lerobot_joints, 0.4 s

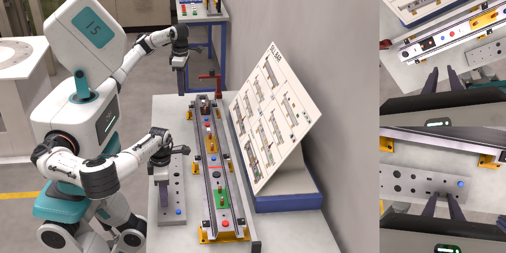R joints 114 37 -110 122 104 -76 66, 362 -128 44, 0 0 -100, 24 -97 0, 34. L joints 130 73 -96 114 -65 114 -134, 337 350 213, 0 0 -100, 0 -100 0, 30. Torso joints 297. Base. Camera 648 -1070 982, -16 82 -55, 98 18 -3
{"right_j1.pos": 114.0, "right_j2.pos": 36.6, "right_j3.pos": -109.9, "right_j4.pos": 121.5, "right_j5.pos": 103.8, "right_j6.pos": -76.2, "right_j7.pos": 66.1, "right_grip.pos": 26, "left_j1.pos": 130.2, "left_j2.pos": 73.1, "left_j3.pos": -96.0, "left_j4.pos": 113.8, "left_j5.pos": -64.8, "left_j6.pos": 114.0, "left_j7.pos": -134.3, "left_grip.pos": 23, "t1.pos": 296.8, "forward.pos": 0.0, "left.pos": 0.0, "turn_left.pos": 0.0}

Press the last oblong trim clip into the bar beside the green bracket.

{"right_j1.pos": 113.4, "right_j2.pos": 36.3, "right_j3.pos": -110.2, "right_j4.pos": 121.5, "right_j5.pos": 103.2, "right_j6.pos": -75.9, "right_j7.pos": 66.4, "right_grip.pos": 26, "left_j1.pos": 130.2, "left_j2.pos": 73.0, "left_j3.pos": -96.0, "left_j4.pos": 113.9, "left_j5.pos": -64.8, "left_j6.pos": 114.0, "left_j7.pos": -134.3, "left_grip.pos": 23, "t1.pos": 296.8, "forward.pos": -0.1, "left.pos": 0.0, "turn_left.pos": 0.0}
